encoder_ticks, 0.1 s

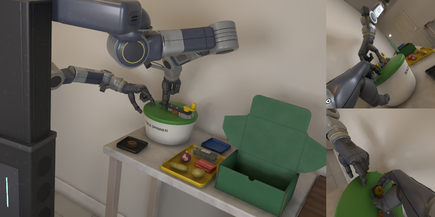R joints 47 96 -118 95 62 -33 53, 549 -195 979, -1 0 -100, 96 27 -1, 34, tips 15 22 125, 24 71 126, 6 71 125, -10 40 66, -22 39 60. L joints -4 45 -26 32 102 -71 -102, 545 -113 926, 0 -66 -75, 1 75 -66, 39, tips 15 -10 124, 15 -84 126, 6 -44 74, -10 -40 66, -21 -39 59. Torso joints 668. Base. Camera -845 -640 1518, 88 29 -37, 35 -93 12
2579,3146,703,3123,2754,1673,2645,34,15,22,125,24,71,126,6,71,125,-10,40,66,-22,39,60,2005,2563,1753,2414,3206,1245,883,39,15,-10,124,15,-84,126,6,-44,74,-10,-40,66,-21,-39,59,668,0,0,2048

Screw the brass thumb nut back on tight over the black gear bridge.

2578,3175,664,3082,2990,1781,2331,34,15,22,125,24,71,126,6,71,125,-10,40,66,-22,39,60,2001,2564,1749,2402,3199,1250,880,24,15,-9,124,17,-68,125,7,-43,73,-10,-40,65,-21,-39,59,669,0,0,2048
